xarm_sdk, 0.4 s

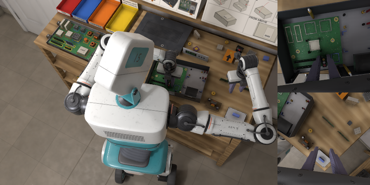R 312 -472 150, 0 0 -100, 27 -96 0, 40. L 364 -131 42, 0 0 -100, -16 -99 0, 21. Base. Camera -377 -226 1448, 42 17 -89, 17 -98 -10
right.set_servo_cartesian([311.6, -471.8, 150.0, -180.0, -0.1, 15.6])
right.set_gripper_position(263)
left.set_servo_cartesian([363.9, -131.1, 42.3, -180.0, -0.2, -9.5])
left.set_gripper_position(140)
base.move(0.0, 0.0, 0.0)

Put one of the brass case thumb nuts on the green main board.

right.set_servo_cartesian([311.6, -471.9, 149.9, -179.9, -0.1, 15.6])
left.set_servo_cartesian([363.9, -131.1, 46.2, -180.0, -0.2, -9.5])
left.set_gripper_position(187)
